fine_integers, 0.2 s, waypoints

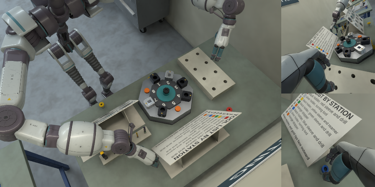R 878 -177 73, 0 0 -100, 96 27 0, 37, tips 22 29 154, 34 87 155, 9 87 155. L 774 507 233, 1 -1 -100, -50 86 -1, 58, tips 21 -19 153, 34 -97 155, 9 -97 154. Base. Camera 1031 -276 1164, -37 28 -89, 71 70 -7
87800,-17733,7335,18948,25042,-12,3749,2160,2900,15359,3368,8696,15451,908,8682,15480,77368,50670,23270,-8175,30291,-135,5818,2112,-1852,15349,3398,-9717,15468,943,-9703,15413,0,0,0

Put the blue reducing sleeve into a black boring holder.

87898,-17715,5835,19057,24960,-12,3742,2166,2945,15275,3358,8669,15484,917,8702,15447,77366,50670,23267,-8175,30291,-133,5847,2113,-1799,15350,3396,-9711,15471,947,-9707,15408,6,0,-1
